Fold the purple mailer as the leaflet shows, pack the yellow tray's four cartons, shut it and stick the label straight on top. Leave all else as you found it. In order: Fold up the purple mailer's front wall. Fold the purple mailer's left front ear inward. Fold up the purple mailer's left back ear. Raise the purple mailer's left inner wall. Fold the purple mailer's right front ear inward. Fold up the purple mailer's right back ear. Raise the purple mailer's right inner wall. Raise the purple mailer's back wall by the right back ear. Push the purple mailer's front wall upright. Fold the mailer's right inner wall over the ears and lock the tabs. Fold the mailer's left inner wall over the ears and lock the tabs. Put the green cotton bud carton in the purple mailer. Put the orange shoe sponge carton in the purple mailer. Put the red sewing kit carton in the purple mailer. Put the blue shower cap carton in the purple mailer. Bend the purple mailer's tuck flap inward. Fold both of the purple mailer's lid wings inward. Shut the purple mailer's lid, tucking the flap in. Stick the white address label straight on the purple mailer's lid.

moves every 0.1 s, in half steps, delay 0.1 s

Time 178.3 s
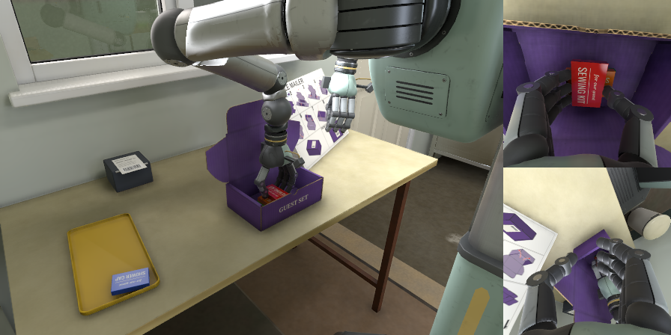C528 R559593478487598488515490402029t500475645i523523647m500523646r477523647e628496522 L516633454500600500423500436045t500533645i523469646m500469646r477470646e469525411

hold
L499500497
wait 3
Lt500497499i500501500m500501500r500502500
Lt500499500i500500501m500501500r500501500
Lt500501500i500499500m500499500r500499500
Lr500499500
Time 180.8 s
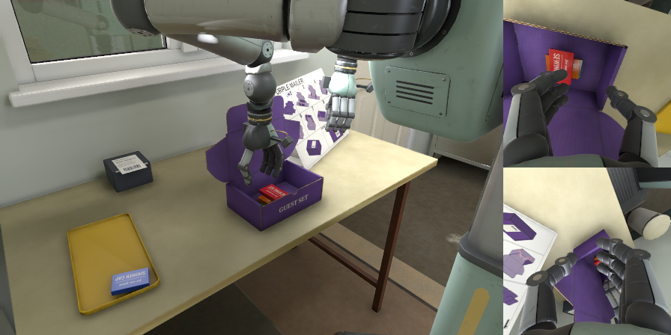C528 R559593478487598488515490402029t500475645i523523647m500523646r477523647e628496522 L504614441500600500433500425058t500539645i523462646m500463646r477462647e459509393

L432498428500468500500
L430502430498470499500
L429506432498470499500
L430510434500470500500
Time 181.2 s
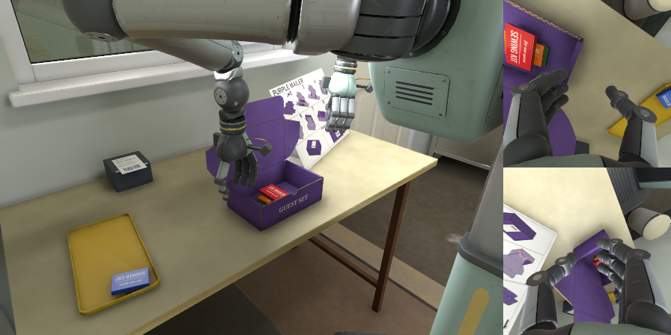C528 R559593478487598488515490402029t500475645i523523647m500523646r477523647e628496522 L488613425500600500453500412058t500539645i523462646m500463646r477462647e453509369

L428514435500470500500t500499500i500501500r500501500e503506405
L425516437499468502500e507504415
L424516440499468502500e511506423
L423516442500468500500e515510431
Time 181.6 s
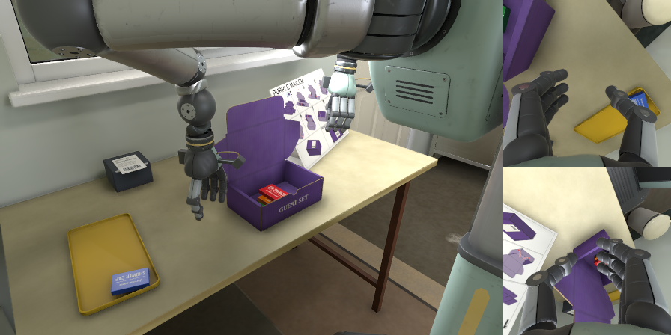C528 R559593478487598488515491402029t500475645i523523647m500523646r477523647e628496522 L472617410500600500475500403058t500539645i523463646m500463646r477463647e454511348

L423516442500470500500e514508439
L423516442500470500500
L423516442499468502500m500501500r500501500
L423516442499468502500
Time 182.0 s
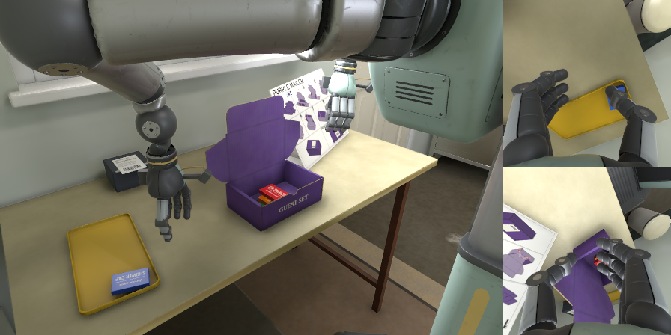C528 R559593478487598488515491402029t500475645i523523647m500523646r477523647e628496522 L454621397501600500499500400058t500538645i523463646m500463646r477463647e458513333

L424514445500470500500
L426512445500470500500
L439510452501474503500
L457508467501482503500
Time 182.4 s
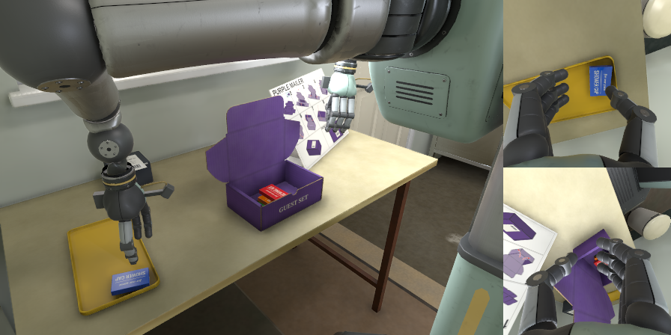C528 R559593478487598488515491402029t500475645i523523647m500523646r477523647e628496522 L437624384501600500523500403057t500538645i523463646m500464646r477463647e461514326

L477504481499490502500
L492500493
hold
L502496501500500500500
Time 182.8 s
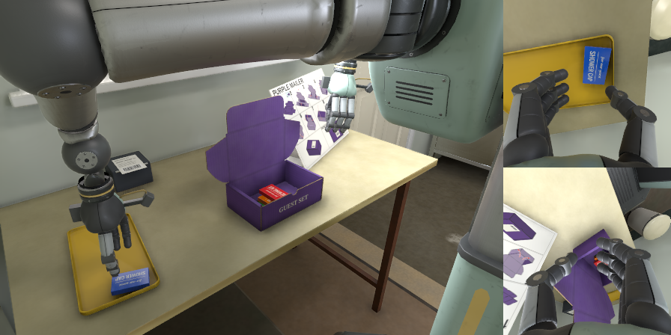C528 R559593478487598488515491402029t500475645i523523647m500523646r477523647e628496522 L430626379500600500531500405057t500538645i523463646m500464646r477463647e461515324

hold
hold
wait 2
L504498501
L506498502
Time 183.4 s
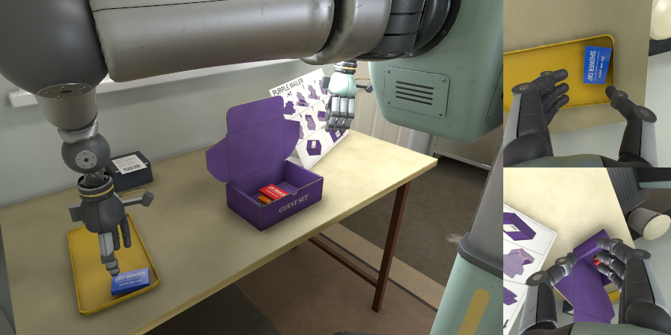C528 R559593478487598488515491402029t500475645i523523647m500523646r477523647e628496522 L430626379500600500531500405057t500538645i523463646m500464646r477463647e461515324

hold
hold
hold
L508508496t500501500m500499500r500499500
L514522492500502500500
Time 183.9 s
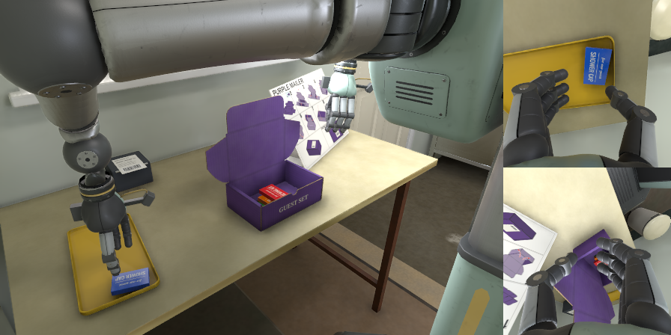C528 R559593478487598488515491402029t500475645i523523647m500523646r477523647e628496522 L430626379500600500531500405057t500538645i523463646m500464646r477463647e461515325

L521536489
L524544487500502500500
L517538495
L509526503502502501500
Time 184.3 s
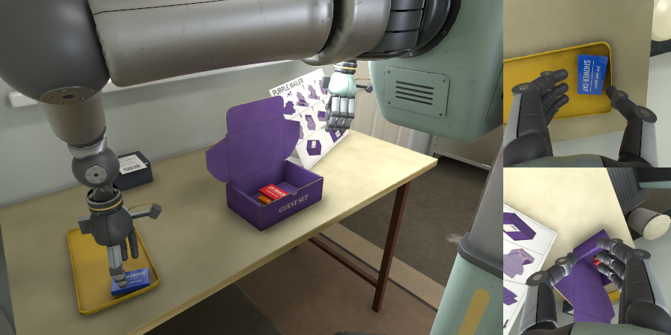C528 R559593478487598488515491402029t500475645i523523647m500523646r477523647e628496522 L434633377500600500530500405058t500539645i523463646m500463646r477463647e461517325

L504518508
L501514509504500501500
L500516506506500502500t500499500
L501520503506500502500i500502500m500502500r500502500
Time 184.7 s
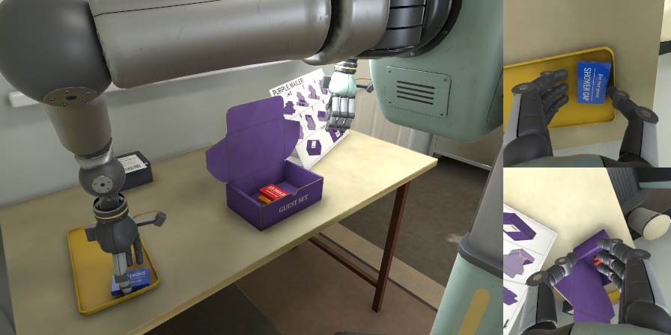C528 R559593478487598488515491402029t500475645i523523647m500523646r477523647e628496522 L434637379500600500530500404061t500542645i523463646m500463646r477463647e460518327

L502520501t500493501i500505500m500505500r500505500
Lt500489501i500508500m500508500r500509500
L502520501508500501500t500487501i500510500m500510500r500510500
Lt500487501i500505500m500505500r500505500
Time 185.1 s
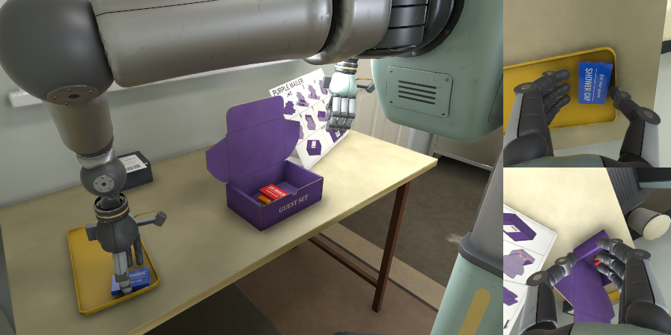C528 R559593478487598488515491402029t500475645i523523647m500523646r477523647e628496522 L434637379500600499529499404058t500543644i523467646m500467646r477467647e460518328

Li500504500m500505500r500504500
Lt500488501i500502500
Lt500491501i500500501m500499500r500501500
Lt500496500i500502500m500501500r500502500
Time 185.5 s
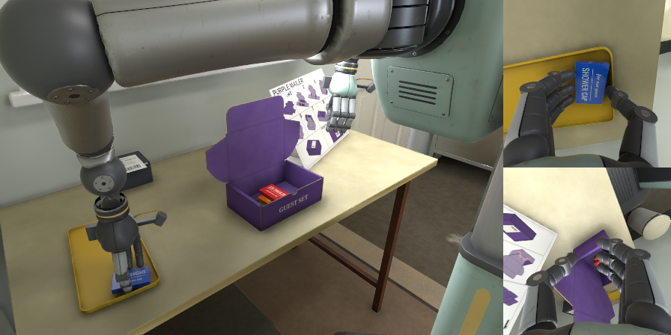C528 R559593478487598488515491402029t500475645i523523647m500523646r477523647e628496522 L435637379500600499530499404047t500538645i523473646m500474646r477473647e460518328

Lt500493499i500504499m500503499r500504499
hold
hold
Lt500494501
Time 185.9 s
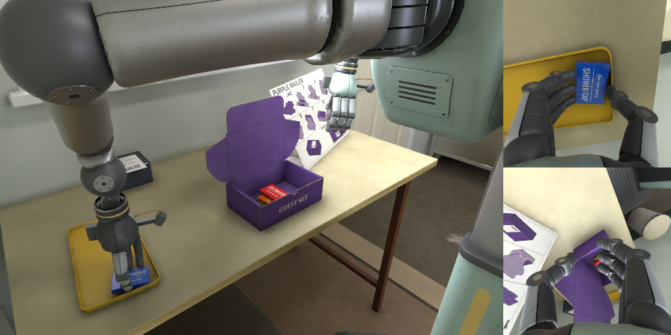C528 R559593478487598488515491402029t500475645i523523647m500523646r477523647e628496522 L435637379500600499530499404044t500537644i523475646m500476646r477476646e460518328

Lm500501500
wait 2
L503518499
L503516499
L502512501506500502500
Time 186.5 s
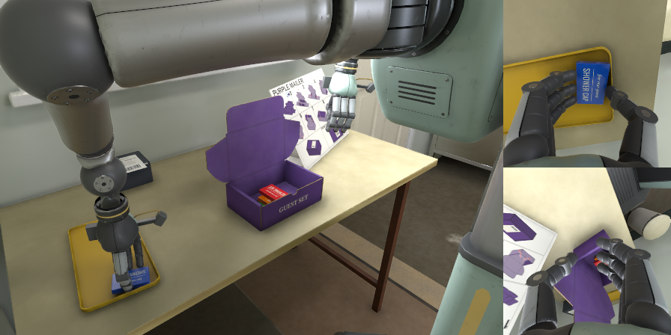C528 R559593478487598488515491402029t500475645i523523647m500523646r477523647e628496522 L435637379500600500530500404043t500537644i523476646m500476646r477477646e460518328

L502506501504500501500
L503504503504500499500
L503500503502500501500t500494500m500501500
Li500502500
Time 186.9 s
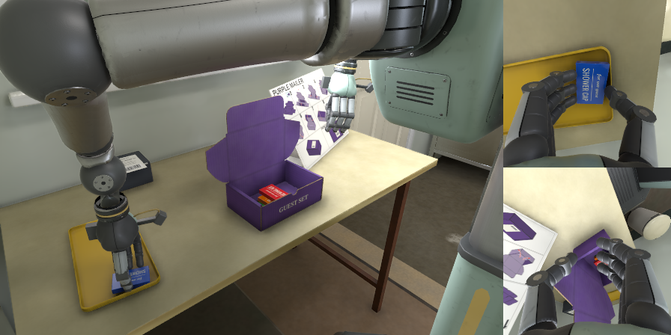C528 R559593478487598488515491402029t500475645i523523647m500523646r477523647e628496522 L435637379500600499530499405042t500536644i523476646m500476646r477477646e460518328

L501498503i500503500m500502500r500501500
L497498508m500503500r500502500
L491498512
L490498516t500495500i500504500m500503500r500503500
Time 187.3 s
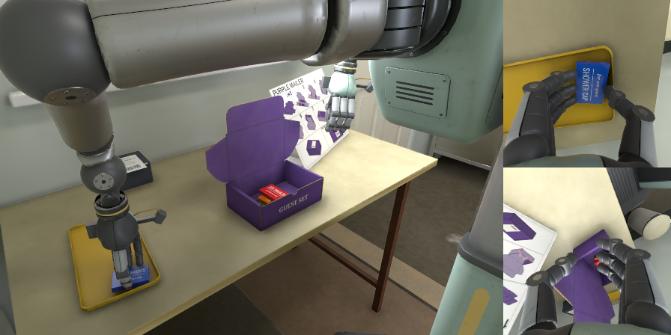C528 R559593478487598489515491402029t500475645i523523647m500523646r477523647e628496522 L434637381500600499530499405040t500534645i523477646m500477646r477477646e459518329

L491500514i500503500m500502500r500502500
L494500511t500495500m500502500r500502500
L497500508t500494499i500503499m500502500r500502500
hold
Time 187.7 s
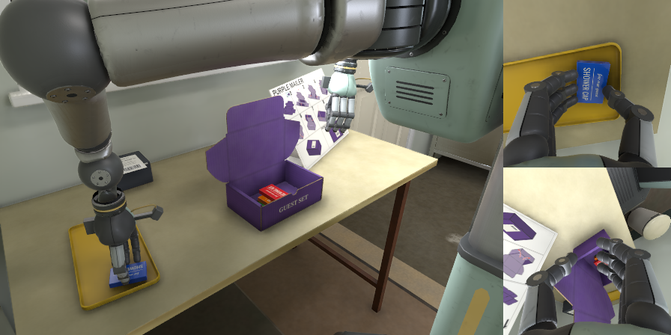C528 R559593478487598488515491402029t500475645i523523647m500523646r477523647e628496522 L432637383500600500530500404037t500533645i523478647m500478646r477479646e458518332

Lm500503499
Li500503500r500502500
Lt500496500r500503500
L503498499m500502500
Li500503499m500502500
Lt500497499m500502500r500503499
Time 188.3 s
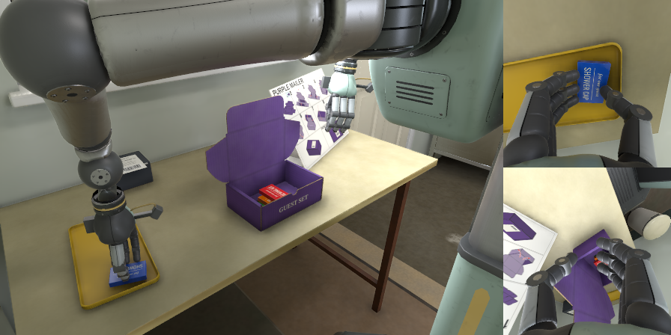C528 R559593478487598488515491402029t500475645i523523647m500523646r477523647e628496522 L431637384500600500530500404030t500529644i523480646m500481646r477481646e458518332

Lt500496499
L503498499
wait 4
Lt500497500i500500501m500500501r500499500
L501502498t500499501i500496501m500496501r500496501
Lt500501501i500492501m500492501r500491501
L501504498i500491501m500491501r500491501
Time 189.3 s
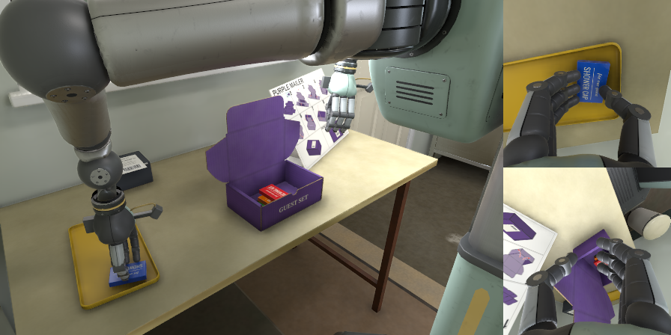C528 R559593478487598489515491402029t500475645i523523647m500523646r477523647e628496522 L431636384500600500530500404029t500528645i523481646m500481646r477480646e458518332

Lt500502500i500492500m500492500r500493500
Lt500503501i500496500
Lm500498500
Lt500503501
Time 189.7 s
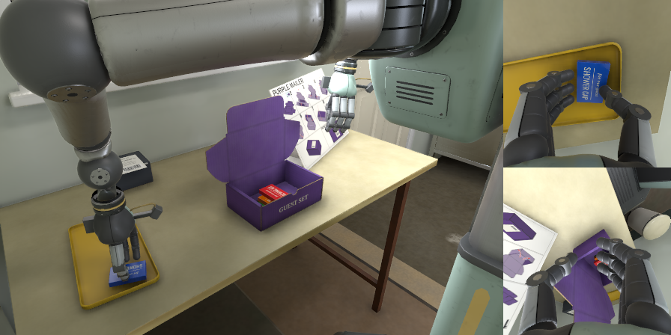C528 R559593478487598488515491402029t500475645i523523647m500523646r477523647e628496522 L431637384500600499530500405039t500528645i523472647m500472647r477472647e458518332

L501502496t500506501i500497500m500497500r500497500
L499502496t500504501i500499500m500501500r500500501
L498500495t500508501i500497500m500497500r500497500
L498500493t500506501i500501500m500501500r500501500
Lt500509500i500497500m500496500r500497499
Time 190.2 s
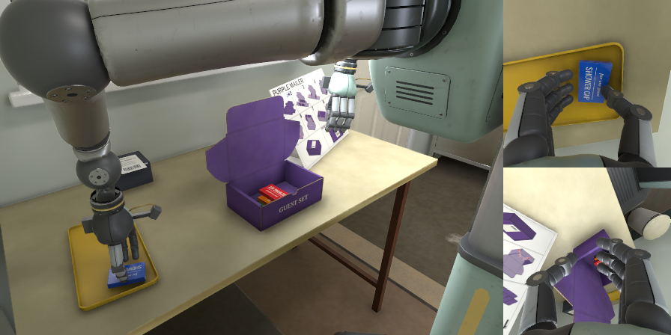C528 R559593478487598488515491402029t500475645i523523647m500523646r477523647e628496522 L431636383500600499530500404044t500532645i523470647m500470647r477470647e458518332

L501504496502500501500t500509500i500497500r500496500
L501508498504500501500
L501514498504500501500i500498500m500498500r500498500
L501520496504500501500
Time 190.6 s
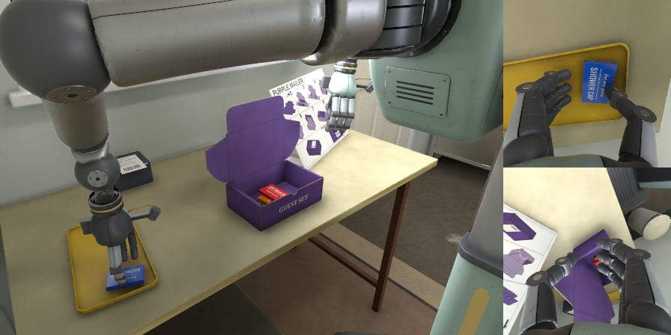C528 R559593478487598488515491402029t500475645i523523647m500523646r477523647e628496522 L430637383499600501530501404052t500537644i523468647m500467647r477467647e459518331

L501522496506500500500t500505501i500501500m500501500r500501500
L501524496t500498501i500504500m500504500r500504500
Lt500493501i500505500m500505500r500505500
Lt500489502i500505500m500505500r500505500
